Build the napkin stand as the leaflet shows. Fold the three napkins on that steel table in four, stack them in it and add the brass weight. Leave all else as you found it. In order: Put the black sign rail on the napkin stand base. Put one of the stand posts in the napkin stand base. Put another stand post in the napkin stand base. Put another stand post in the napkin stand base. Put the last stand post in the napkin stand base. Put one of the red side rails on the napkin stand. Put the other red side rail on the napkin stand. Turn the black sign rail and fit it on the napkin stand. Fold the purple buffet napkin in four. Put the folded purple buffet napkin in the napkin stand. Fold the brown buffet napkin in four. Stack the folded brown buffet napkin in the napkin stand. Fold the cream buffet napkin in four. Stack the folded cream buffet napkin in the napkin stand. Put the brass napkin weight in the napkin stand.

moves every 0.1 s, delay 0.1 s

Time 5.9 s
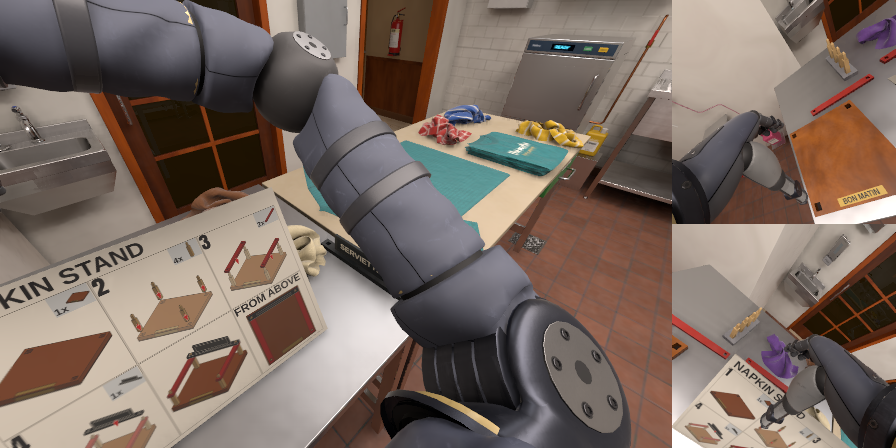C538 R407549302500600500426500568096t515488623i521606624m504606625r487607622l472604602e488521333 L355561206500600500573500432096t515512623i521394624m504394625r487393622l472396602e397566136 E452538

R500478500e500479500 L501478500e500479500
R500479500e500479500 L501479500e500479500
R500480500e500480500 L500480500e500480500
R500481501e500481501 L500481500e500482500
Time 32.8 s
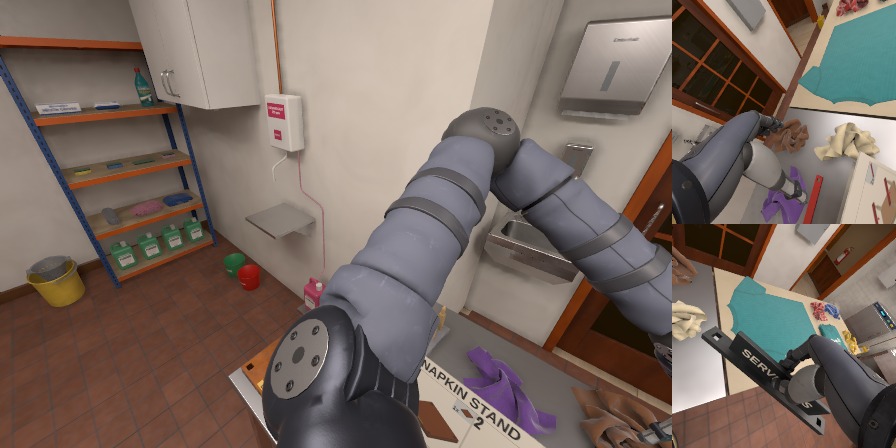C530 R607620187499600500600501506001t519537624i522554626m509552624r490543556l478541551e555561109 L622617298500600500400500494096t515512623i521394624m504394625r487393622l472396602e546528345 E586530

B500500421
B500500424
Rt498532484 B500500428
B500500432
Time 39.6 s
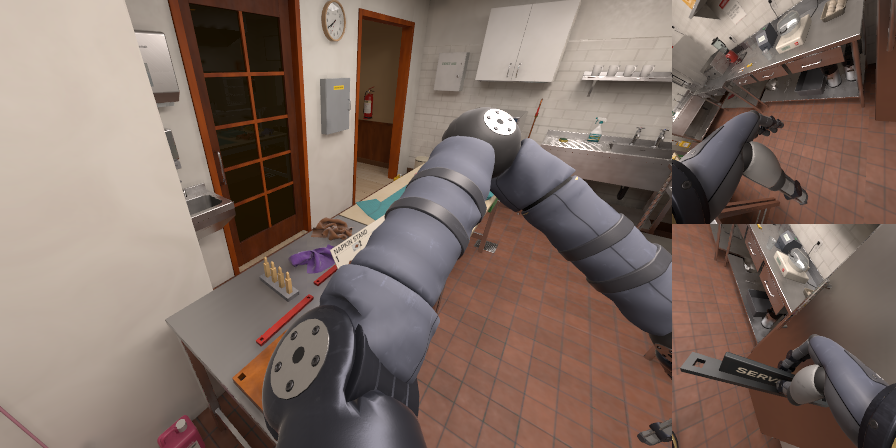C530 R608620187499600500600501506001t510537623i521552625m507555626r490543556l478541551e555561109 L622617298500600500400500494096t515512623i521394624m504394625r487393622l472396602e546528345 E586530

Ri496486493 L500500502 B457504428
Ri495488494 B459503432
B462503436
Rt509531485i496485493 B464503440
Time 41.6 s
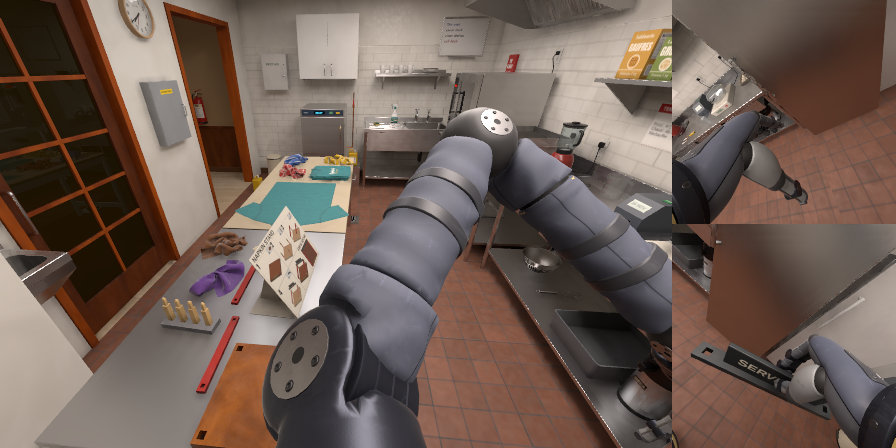C530 R607620187499600500600501506002t514537624i525553626m506554625r490543556l478541551e554561110 L621617298499600500400499494096t515512623i521394624m504394625r487393622l472396602e544528346 E586530

B438499507
B435499508
B434499506
B436499504
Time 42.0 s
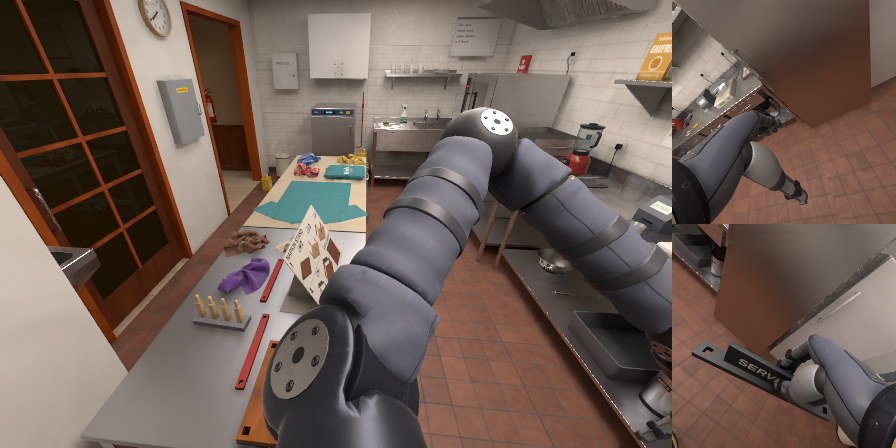C530 R608620187499600500600501506002t514537624i525553626m506554625r490543556l478541551e556561109 L621617298500600500400500494096t515512623i521394624m504394625r487393622l472396602e545528345 E586530

B440499504
B445498504
B452498503
B461498501
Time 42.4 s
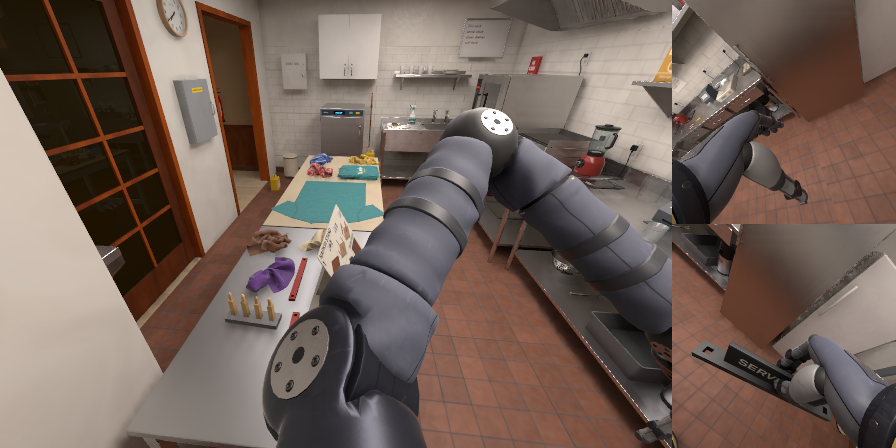C530 R608619187500600500600500506002t514537624i525553626m506554625r490543556l478541551e557561110 L622616298500600500400500494096t515512623i521394624m504394625r487393622l472396602e547528345 E586530

B472499498
Rt510532484i495483492 B483499498
hold
B500499503
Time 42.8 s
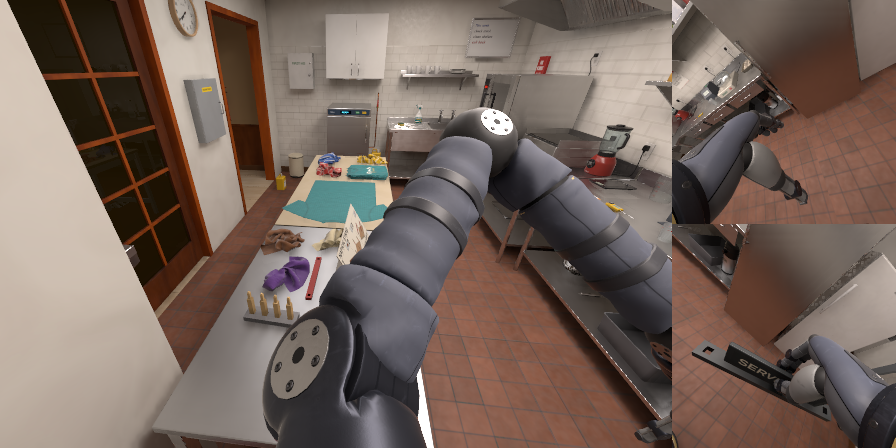C530 R608619187500600500600500506002t514537624i525553626m506554625r490543556l478541551e557561109 L622616298500600500400500494096t515512623i521394624m504394625r487393622l472396602e546528345 E586530

Rt510532484i496481491m499485491 B502499510
B503499520
B504499528
R498498502500499500500i497479489 L497499502 B505499535
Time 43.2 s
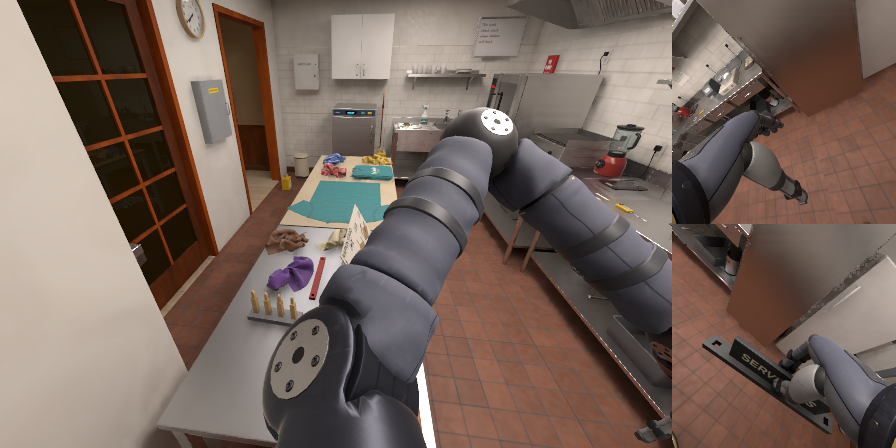C530 R608620187499600500600501506002t516537624i521555626m506552625r490543556l478541551e555561110 L621617298500600500400500494096t515512623i521394624m504394625r487393622l472396602e545528346 E586530

B505499542
Rt504532484m499489493 L500500501500499500500 B506499549
Rt502533484i494482492 B508499555
R500500501 L500500501 B509499561
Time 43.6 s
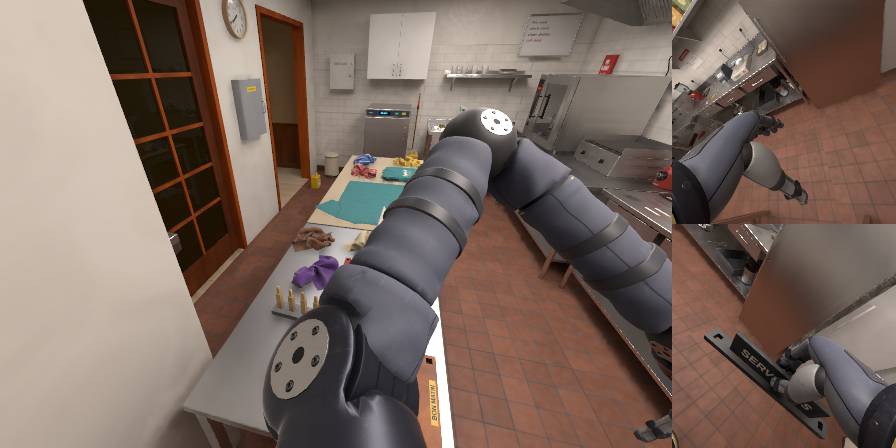C530 R608619187499600500600501506001t520536624i526554625m506551624r490543556l478541551e556561109 L621617299500600500400500494096t515512623i521394624m504394625r487393622l472396602e546528345 E586530

Rt501533484i493484493m498488493 B509499567
Ri492486494m498486492 B510499573
R499499502m497485491 B511500577
B511500581
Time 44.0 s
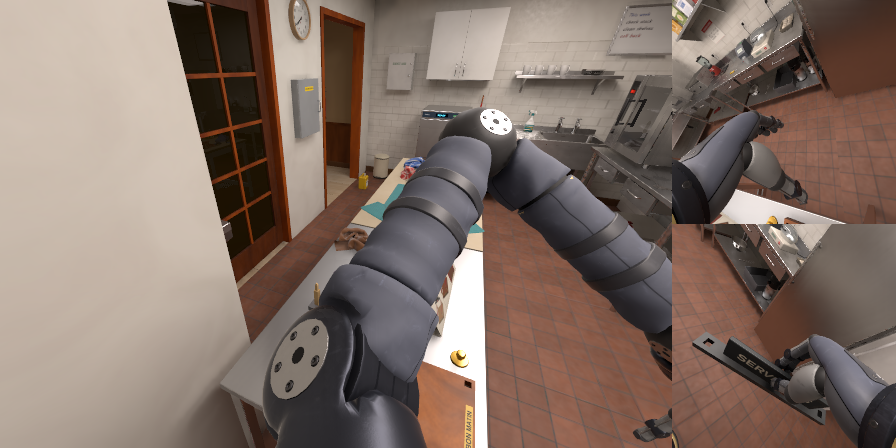C530 R608620187499600500600501506002t520536624i528553626m508552624r490543556l478541551e556561110 L621617299500600500400500494096t515512623i521394624m504394625r487393622l472396602e545528346 E586530

Ri493483492m499487493 L500500501 B511500583
B512500585
Rm500489494 B512500587
Rt502533484i492486493 B512500588
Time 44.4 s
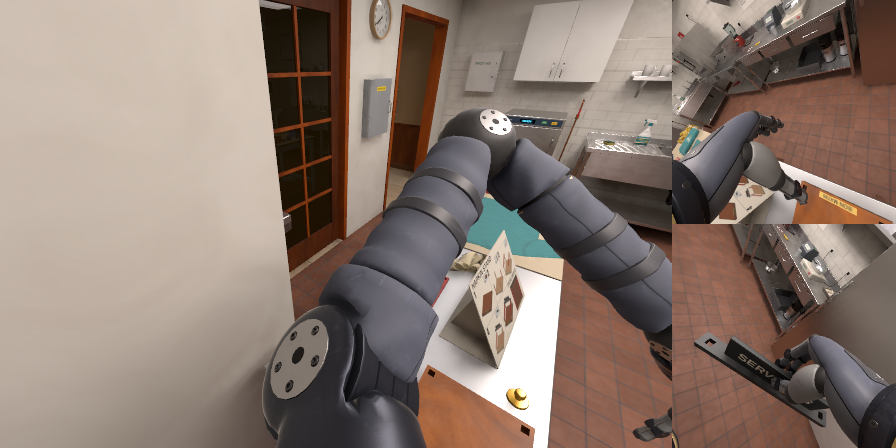C530 R608620188499600500600501506002t519536624i528553625m505552625r490543556l478541551e556561110 L621617299500600500400500494096t515512623i521394624m504394625r487393622l472396602e545528346 E586530

B512500588
Rt501532484i492485493m498486492 B513500587
Ri493482492 B512500585
Ri495480491 B512500583
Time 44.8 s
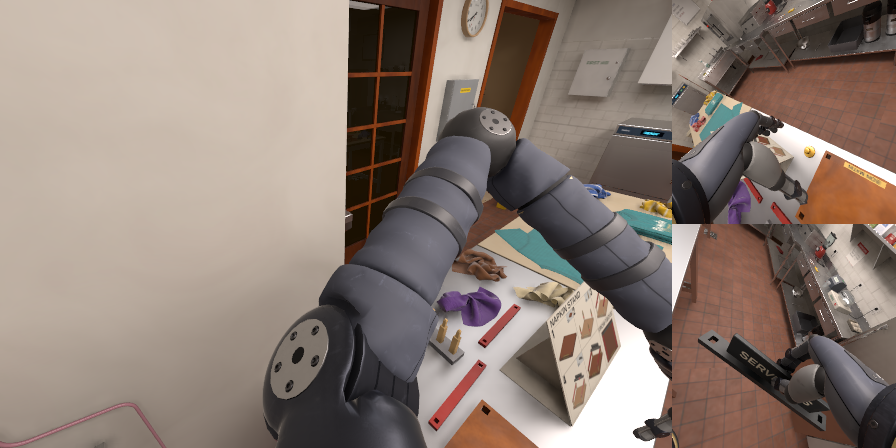C530 R608620188499600500600501506002t519537624i524555626m507553625r490543556l478541551e556561110 L621617299500600500400500494096t515512623i521394624m504394625r487393622l472396602e545528345 E586530

B511500580
Rt500532485i493483492 B511500576
Rt499531485i496479490 B510500570
Ri499476488m498490494 B509500565
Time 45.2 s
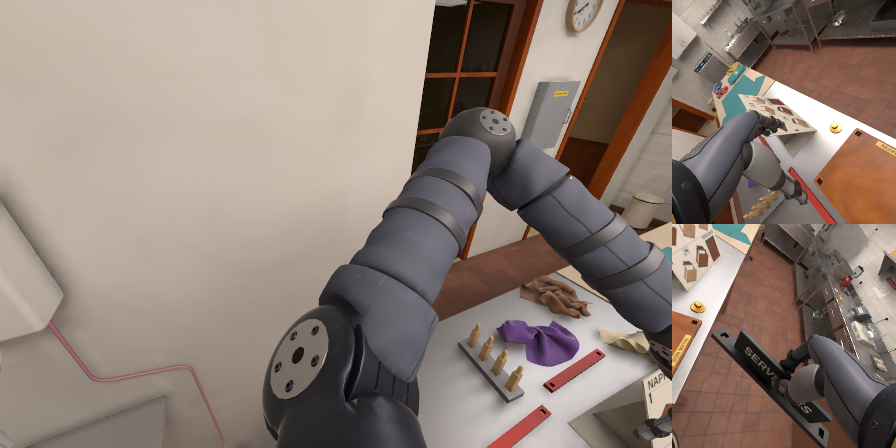C530 R608620188499600500600501506000t520537624i519555626m507551624r490543556l478541551e556561110 L621617299500600500400500494096t515512623i521394624m504394625r487393622l472396602e545528345 E586530

B508500559
R499499499t496531484i496480490 B508499552
B507499544
Rt496531484i496481491 L500500498 B506499538
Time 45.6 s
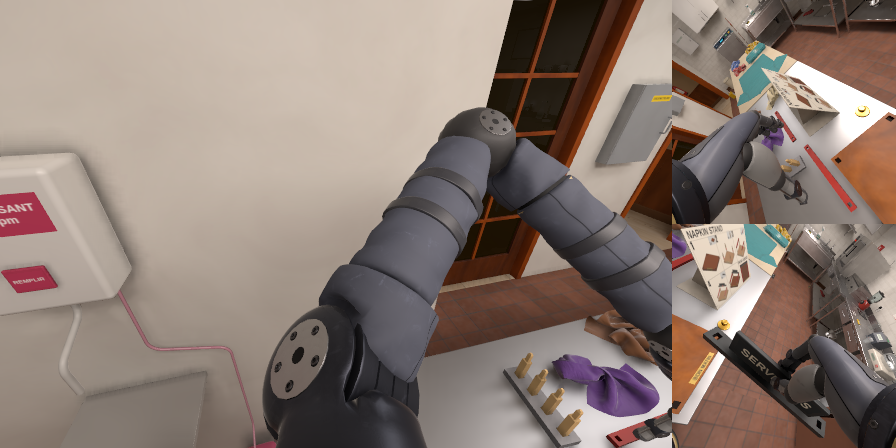C530 R608620187499600500600501506001t520537624i523554626m507552624r490543556l478541551e556561109 L621617299500600500400500494096t515512623i521394624m504394625r487393622l472396602e545528345 E586530

R499500499t496532484i496483492 B504499530
B503499522
Ri499478489 L499499499 B502499513
R499499498i501476488m499489495 L500499498
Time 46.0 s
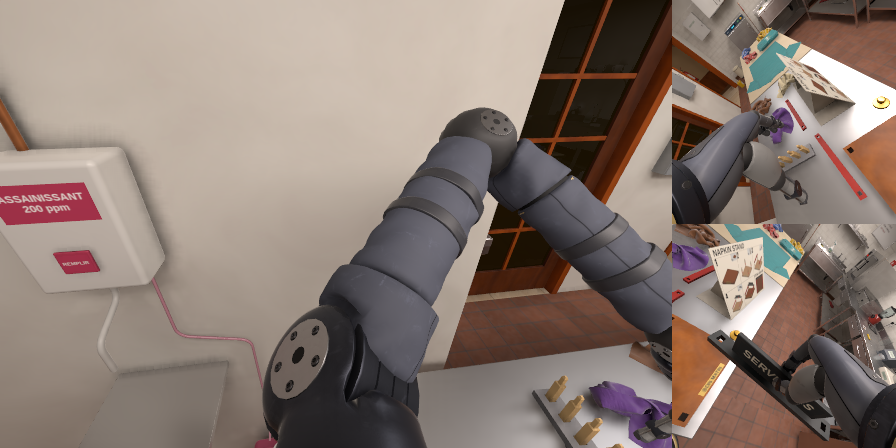C530 R608620187499600500600501506001t517537624i517554625m506552624r490543556l478541551e557561110 L621617298500600500400500494096t515512623i521394624m504394625r487393622l472396602e545528345 E586530

L500499498
Rt498531485i498481491m499487493
Rt501532485i497487494m499486492
Rm498484491
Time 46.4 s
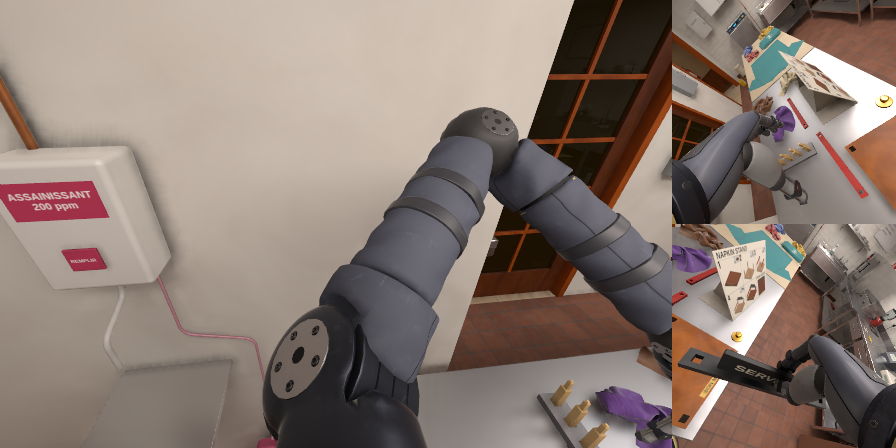C530 R608620187499600500600501506002t513536624i523551625m507555626r490543556l478541551e556561109 L621617298500600500400500494096t515512623i521394624m504394625r487393622l472396602e546528345 E586530

Rt504532485i497486493m497482489
Rt506531485i496489495m500484491
Ri497487494m501485492
Rt509531486i499482491m500485492
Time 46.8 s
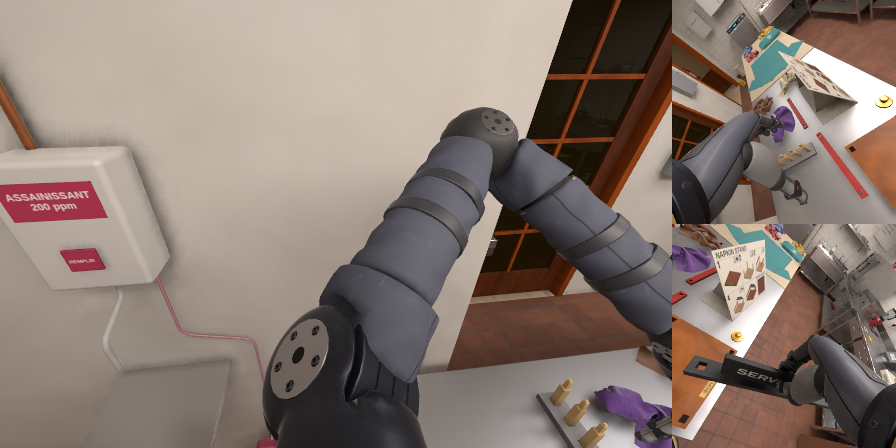C530 R608619187499600500600501506001t509537623i520552625m505555626r490543556l478541551e556561109 L621617298500600500400500494096t515512623i521394624m504394625r487393622l472396602e546528345 E586530

Ri498484492m498482490
Ri498486493m499483490 B500500500 E499500
Rt510532485i497488494m502485492 E486505
Ri496490495m499483490 E461514
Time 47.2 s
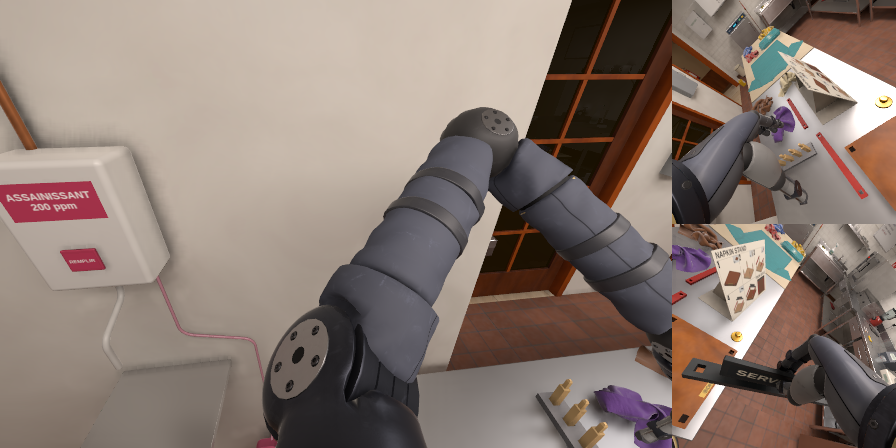C530 R608620187499600500600501507001t510537623i525550624m506555626r490543556l478541551e556561109 L621617298500600500400500493096t515512623i521394624m504394625r487393622l472396602e546528345 E586530

Ri495496498m495479487 E429526
Rt510531485i496492496m495478486 E398538
Ri496487494m497480488 E372547
Rt509531485i496484493m498482490 E354554
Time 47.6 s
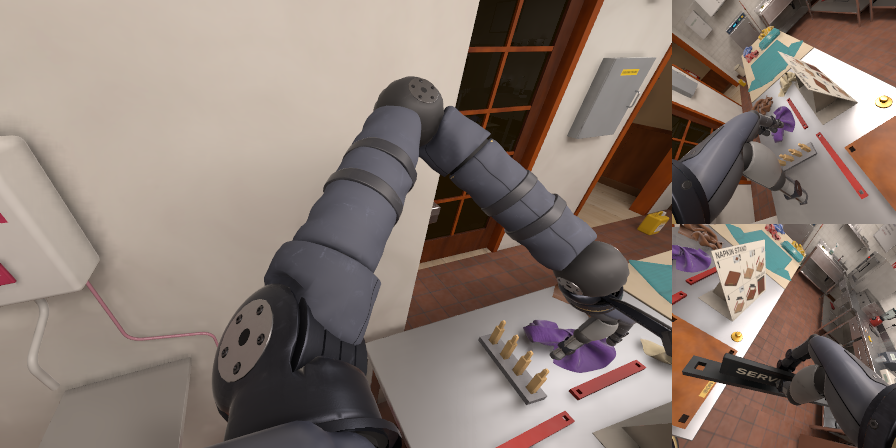C535 R615618216499600500595501531001t512537623i524553625m507555625r490543556l478541551e584560127 L601615327500600500405500469096t515512623i521394624m504394625r487393622l472396602e516526354 E572535

Rm499484491 E345558
E345558
Rt509532485i494490496 E356554
E375546
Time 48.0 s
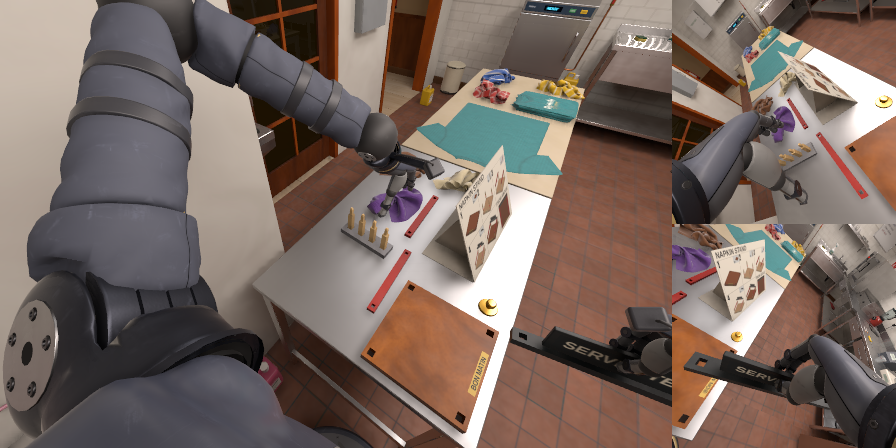C549 R600613291499600500557501582001t513537624i528551625m505555626r490543556l478541551e629555202 L522611371500600500443500418096t515512623i521394624m504394625r487393622l472396602e438522341 E535549

Ri494488495 E403535
Ri494483492m500485492 E437523
hold
hold
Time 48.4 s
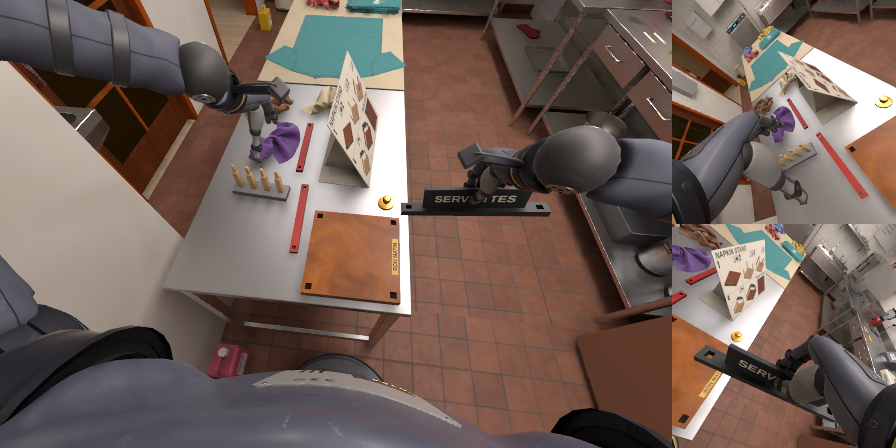C559 R562610333500600499513501599002t514538624i525554626m504554625r490543556l478541551e628552267 L456608368500600500487500401096t515512623i521394624m504394625r487393622l472396602e395519304 E508559

Rt508530485i498477488m502489494
Ri499475487m503491495
Ri498476488
Rt505531485i496480491m501488494
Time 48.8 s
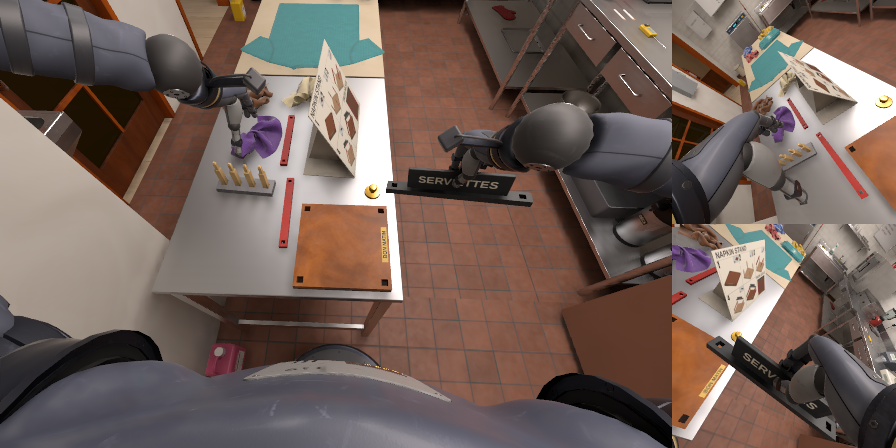C560 R558610336500600499509501600002t516537624i523555626m504553625r490543556l478541551e627552273 L450607367500600500491500400096t515512623i521394624m504394625r487393622l472396602e392519299 E505560

Ri496482492m499485491
Ri495484492m498483490
Ri496482491m499484490
Ri498478489m499486492
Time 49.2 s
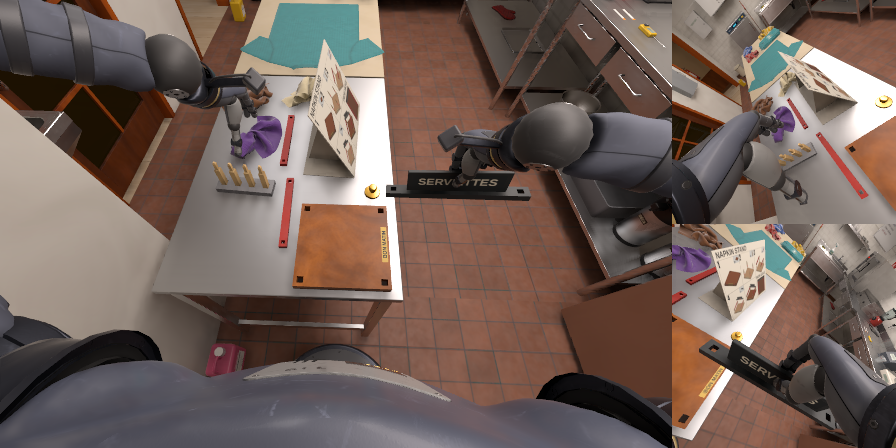C560 R558610336500600499509501600002t516537624i521555626m506553625r490543556l478541551e627552273 L450607366500600500491500400096t515512623i521394624m504394625r487393622l472396602e392519299 E505560

Rt503531485i496481491
Ri498477489m499489494
Ri496481491m499487493
Ri495486494
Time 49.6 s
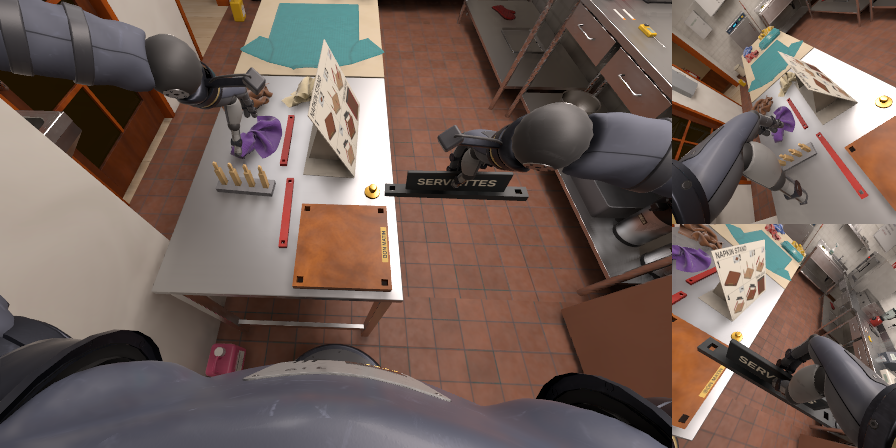C560 R558610336500600499509501600002t517536624i526553625m506553625r490543556l478541551e627552273 L450607366500600500491500400096t515512623i521394624m504394625r487393622l472396602e392519299 E505560

Ri495484493m503490495
Rt503532484m504493496
Rm503490494
Rt501530486i496480491m500486492
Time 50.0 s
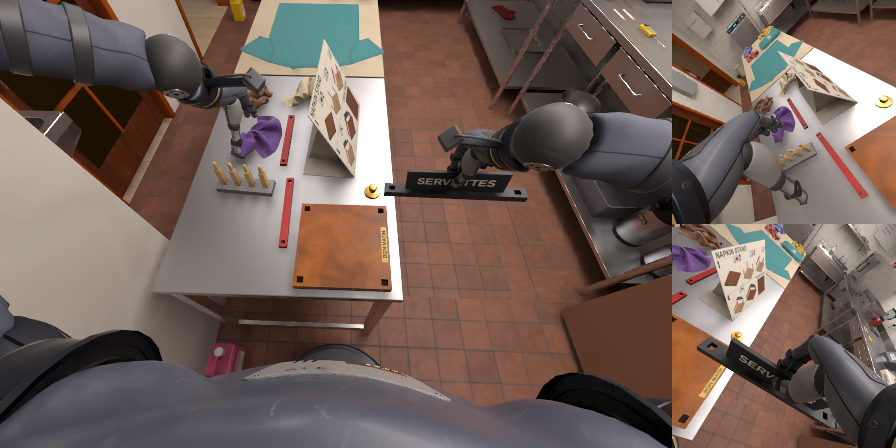C560 R558610336500600499509501600002t517537624i523555626m505554626r490543556l478541551e627552273 L450607366500600500491500400096t515512623i521394624m504394625r487393622l472396602e392519299 E505560

Ri496479490m499484491
Rm498483490
Rt502530485i496481490m496482489
Rt503531485i495484493m497483491
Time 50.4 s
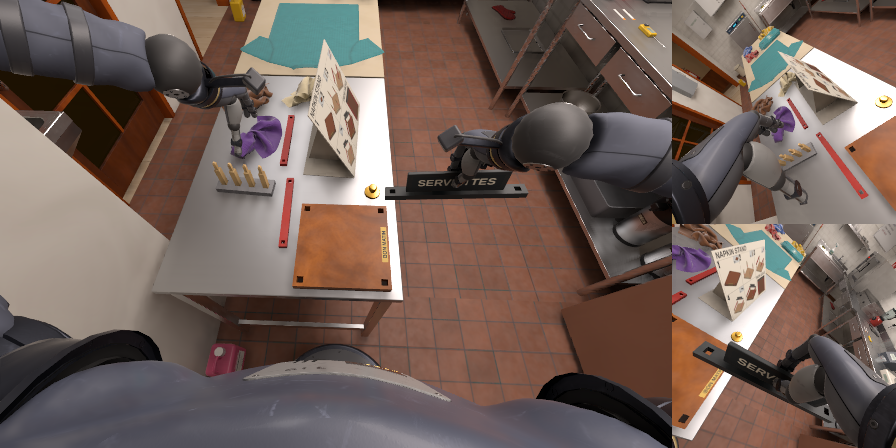C560 R558610336500600499509501600002t516537624i524553626m507554625r490543556l478541551e627552273 L450607366500600500491500400096t515512623i521394624m504394625r487393622l472396602e392519299 E505560

Ri495486494m500485492
Ri496484493
Ri498479489m500488493
Ri499476488m504494497
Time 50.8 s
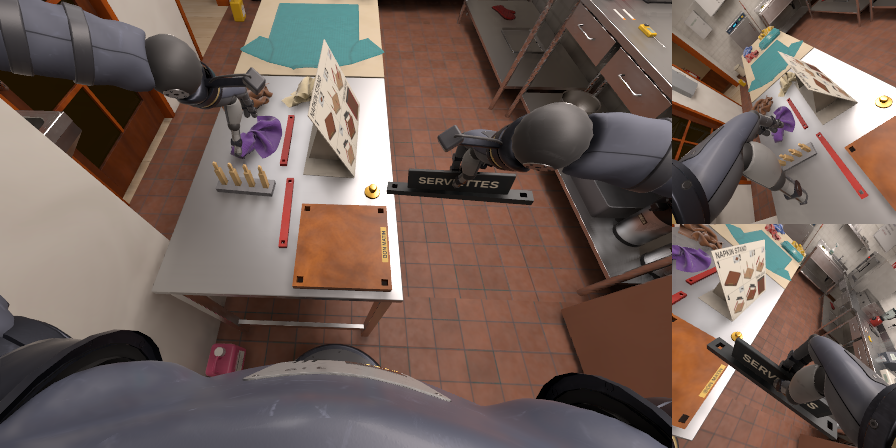C560 R558610336500600499509501600001t515537624i519555626m501551624r490543556l478541551e627552273 L450607366500600500491500400096t515512623i521394624m504394625r487393622l472396602e392519299 E505560

hold
Rt502532484i496484492m501488493
Rt504531485i496486494m500483491
Ri497485493m499482490
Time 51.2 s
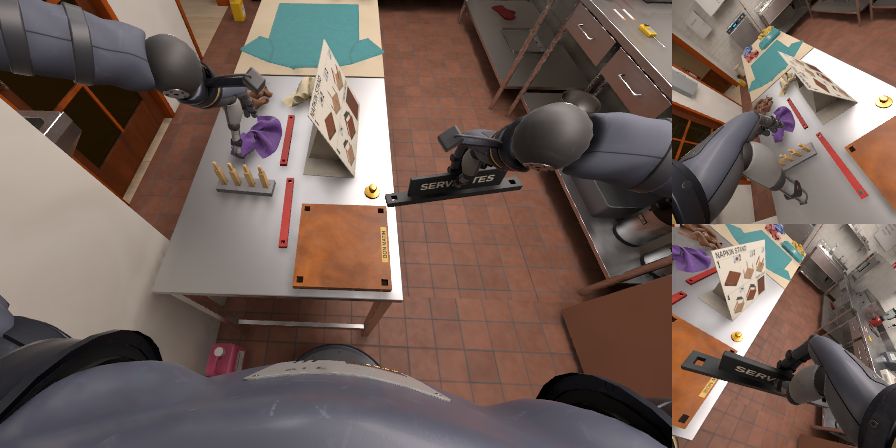C560 R558610336500600499509501600002t513537624i523552625m506555626r490543556l478541551e627552273 L450607366500600500491500400096t515512623i521394624m504394625r487393622l472396602e392519299 E505560

Ri497483492m500484491
Ri495485493m502488493
R500500500i493492497m501486492
R500504500t506532485i494491496m500484491e500504500 L500504500e500505500
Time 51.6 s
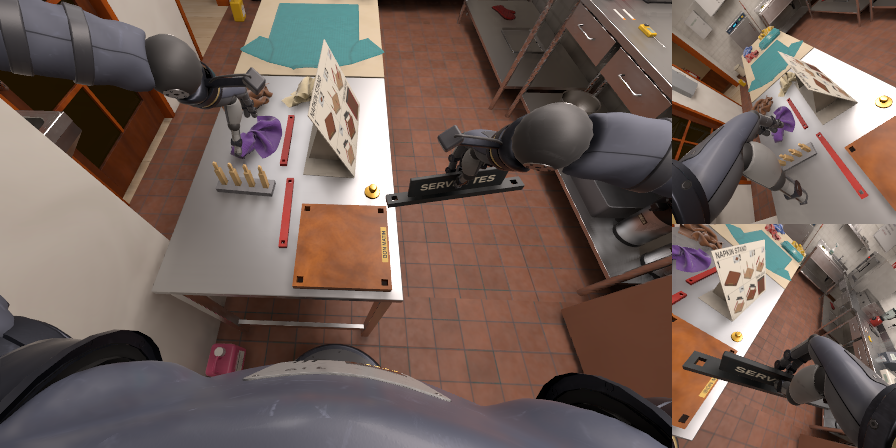C560 R558610336500600499509501600002t513536624i527551625m505555626r490543556l478541551e627552273 L450607366500600500491500400096t515512623i521394624m504394625r487393622l472396602e392519299 E505560

R500511500i496484492m499483490e500512500 L500512500e500512500
R500518500t506530486m495480488e500519500 L500519500e500519500
R500524500e500522500 L500524500e500522501
R500525500m498482490e500523500 L500525500e500523502
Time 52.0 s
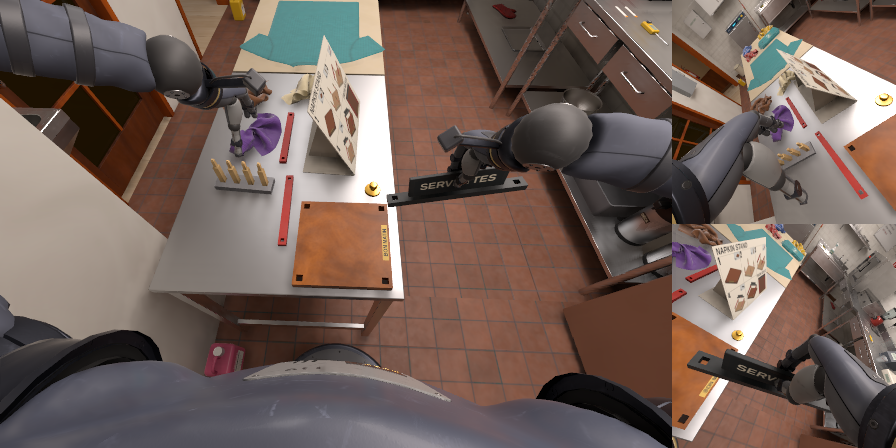C560 R558610336500600499509501600002t513537624i523553625m507555626r490543556l478541551e627552273 L450608367500600500491500400096t515512623i521394624m504394625r487393622l472396602e392519299 E505560

R500522500e500521500 L500522500e500521501
R500521499e500520500 L500521499e500521500
R500520499e500520500 L500520499e500521500
R500520499t508531485m498482489e500520500 L500520499e500520500
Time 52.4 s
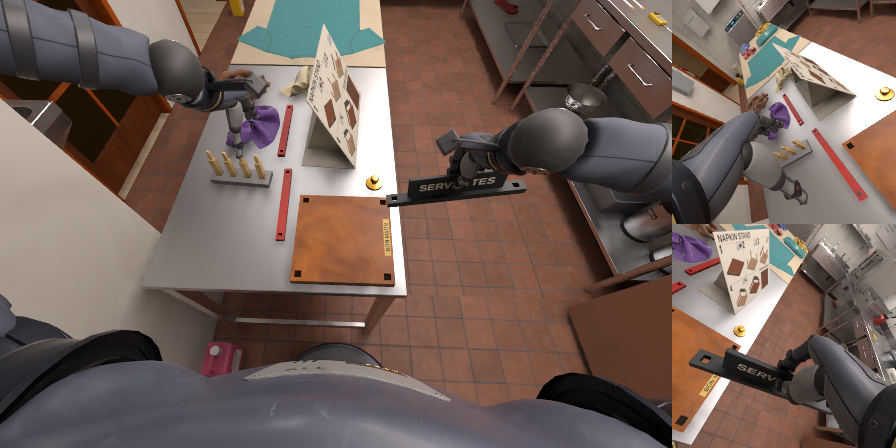C560 R558612336500600499509501600002t513537624i523553625m507554626r490543556l478541551e627553273 L450609367500600500491500400096t515512623i521394624m504394625r487393622l472396602e392520300 E505560

R500519500e500520500 L500520500e500519500
R500519500e500520500 L500520500e500519500
R500517500i496483492m500484491e500519500 L500518500e500519499
R500514500e500518500 L500514500e499518497
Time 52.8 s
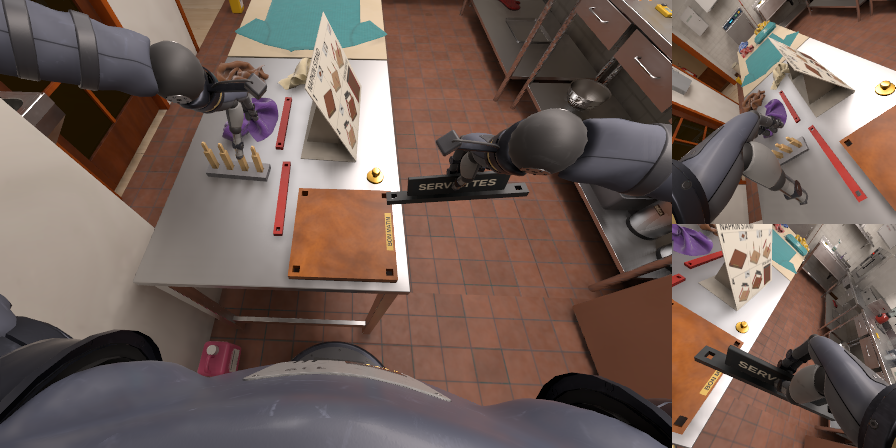C560 R558612336500600499509501600002t513537624i523553625m505554625r490543556l478541551e627553273 L450609366500600500491500400096t515512623i521394624m504394625r487393622l472396602e392520300 E505560

R500508499i495485494m501486493e500512500 L500508499e499512497
Ri493491496m503489494
Ri493489495m502488494
Rt504531485i494483492m499484491
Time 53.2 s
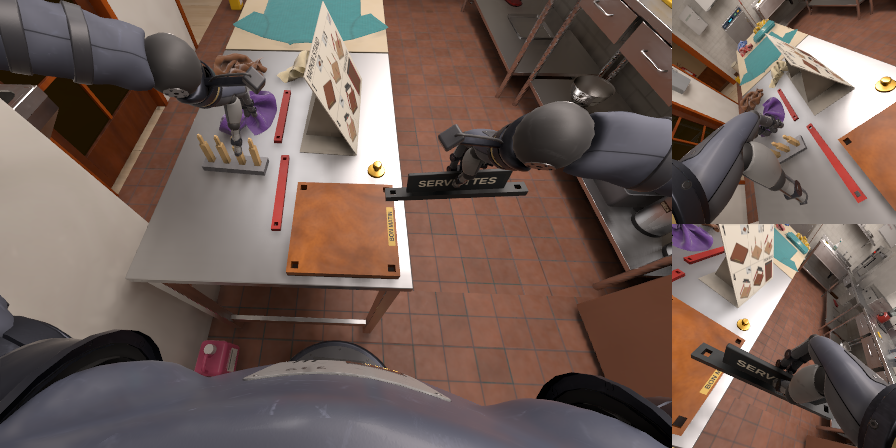C560 R558610336500600499509501600002t516537624i526554626m506554626r490543556l478541551e627552273 L450607366500600500491500400096t515512623i521394624m504394625r487393622l472396602e392518299 E505560

Rt503529486i494480491
hold
R495502501t500529486i496479490m497483490
R486505501
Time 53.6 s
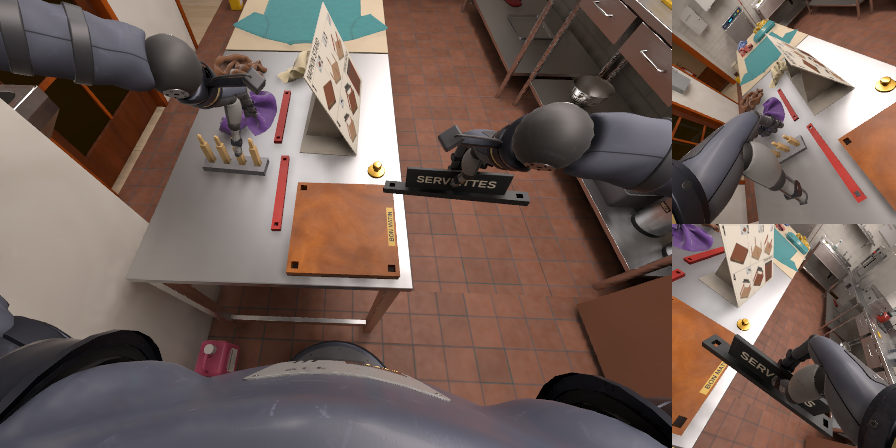C560 R558610336500600499509501600001t519538624i524555626m508553625r490543556l478541551e627552273 L450607366500600500491500400096t515512623i521394624m504394625r487393622l472396602e392519299 E505560

R475510502500499500500 L499500500
R464515504i496478490m499487492
R458517505500499500500
R457517505t499530485i496479490m501490494
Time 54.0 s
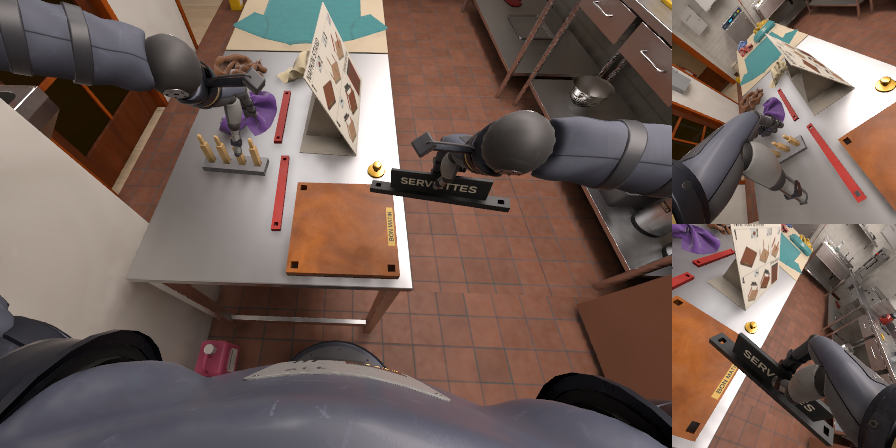C560 R547614337500600499508501600001t518537624i523555626m505551625r490543556l478541551e620554283 L450607366499600500491500400096t515512623i521394624m504394625r487393622l472396602e392519299 E505560

R457517505501499500500i495484492m504494496
R457517504t499532485i495485493m503492496
R458517504500499500500m499485491
R458517504500498500500i494488495m498481489
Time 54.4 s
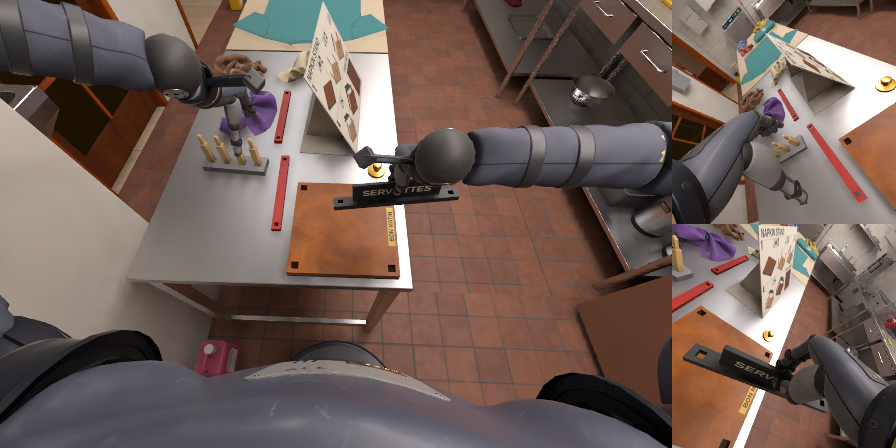C560 R529622340500600500507500600002t516537624i527552625m507556626r490543556l478541551e606559298 L450607366500600500491500400096t515512623i521394624m504394625r487393622l472396602e392519299 E505560

R458519504
R460521504501499500500t503531485i494486493m502486492
R467523503t503530486i495483492m501485492
R479523502
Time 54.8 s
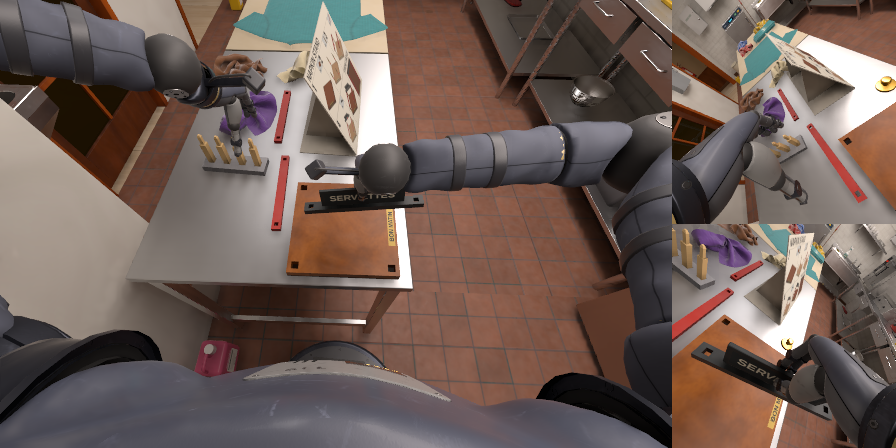C560 R511630342500600500505500600002t515537624i524554626m504555625r490543556l478541551e589566307 L450607366500600500491500400096t515512623i521394624m504394625r487393622l472396602e392519299 E505560

R489524501t502530486i496481491m503487494
R496524500
R499525500 L501500500
R500525500500499500500i496480491m499484491
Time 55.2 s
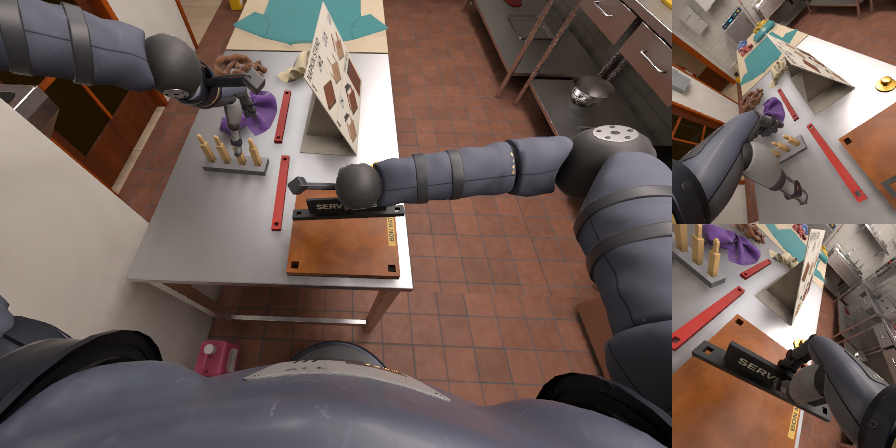C560 R504641342500600500505500600002t515537624i523554626m505555626r490543556l478541551e582572309 L450607366500600500491500400096t515512623i521394624m504394625r487393622l472396602e392519299 E505560

R500522500m498483490
R500517500i496482492m497482489
R500511499t505531485i496487494m495480488
Rt507532485i496490495m496480488
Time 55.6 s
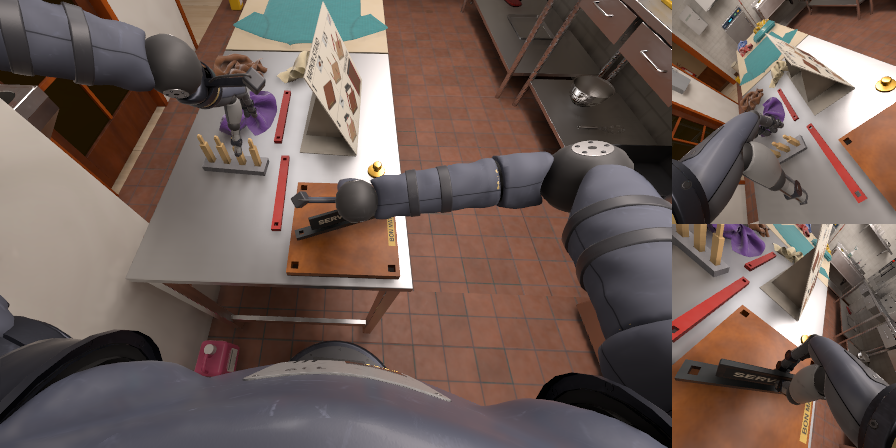C560 R504651342500600500504500600001t512537624i525550625m508555626r490543556l478541551e580578308 L450607367500600500491500400096t515512623i521394624m504394625r487393622l472396602e392519299 E505560

Rm499482490
hold
Rt508531485i495488494m498482489
hold
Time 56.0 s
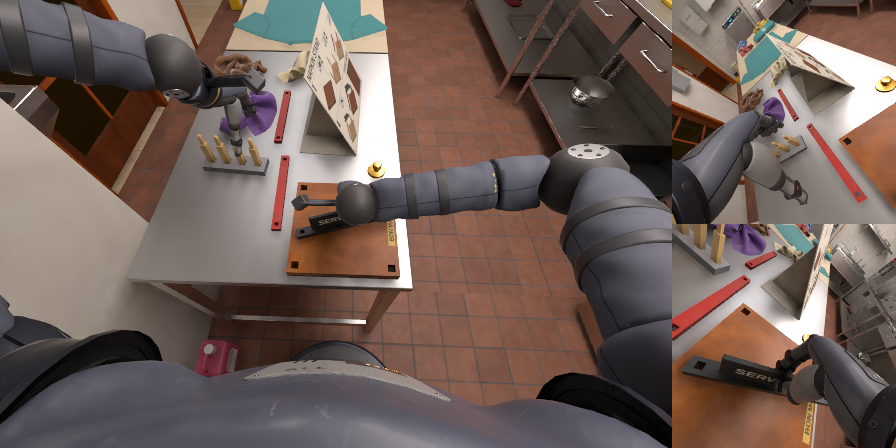C560 R504652342500600500504500600001t512537624i525551625m506555626r490543556l478541551e580578308 L450607367500600500491500400096t515512623i521394624m504394625r487393622l472396602e392519299 E505560

hold
R500499499
Rt509531485i495486494m498481489
hold
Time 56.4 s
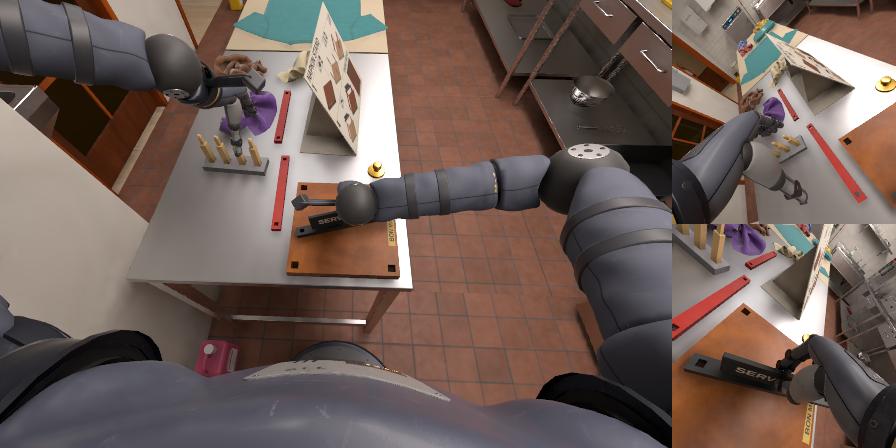C560 R504652342500600500504500600001t513537624i525552625m507555626r490543556l478541551e580578308 L450607367500600500491500400096t515512623i521394624m504394625r487393622l472396602e392519299 E505560

hold
Rt508526489i495488495m500487493
Rt507521492i496490496m501490495
Rt507518493i496491496m500491495
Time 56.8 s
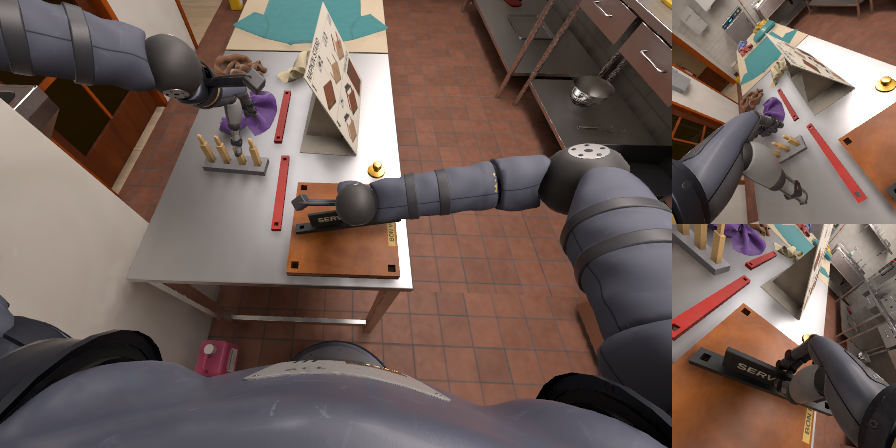C560 R504652342500600500504500600002t514537624i526553626m505554626r490543556l478541551e580578308 L450607367500600500491500400096t515512623i521394624m504394625r487393622l472396602e392519299 E505560

Rt506515495i497491496
Rt506514495i497492496m499491495
Rt506513496i497492497m500493496
Rt505512496i497493497m501494497
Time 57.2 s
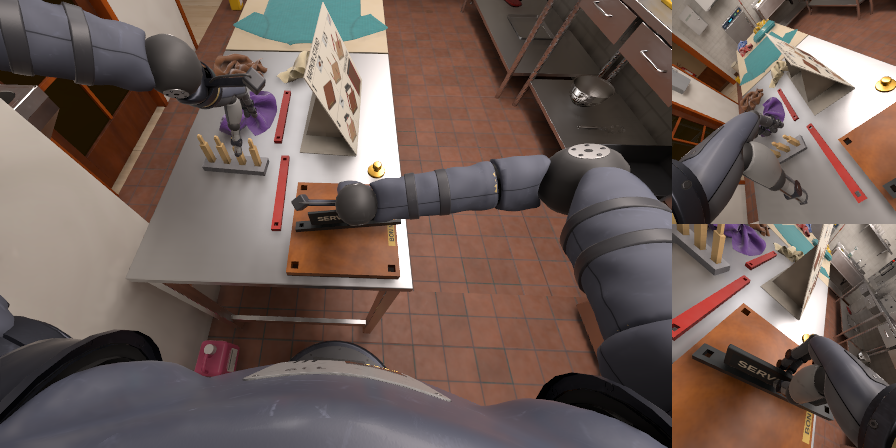C560 R504652342500600500504500600003t515536624i525553626m505554625r490543556l478541551e580578308 L450607367500600500491500400096t515512623i521394624m504394625r487393622l472396602e392519299 E505560

hold
Rt504511497m500495498
hold
Rt503511497
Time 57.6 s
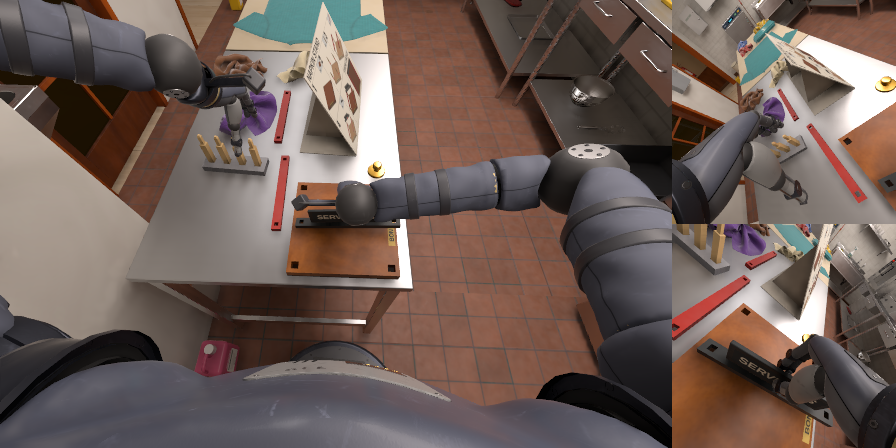C560 R504652342500600500504500600003t516535624i524554626m506554625r490543556l478541551e580578308 L450607367500600500491500400096t515512623i521394624m504394625r487393622l472396602e392519299 E505560

Rm500496498
hold
Ri499493498
Rt502512497
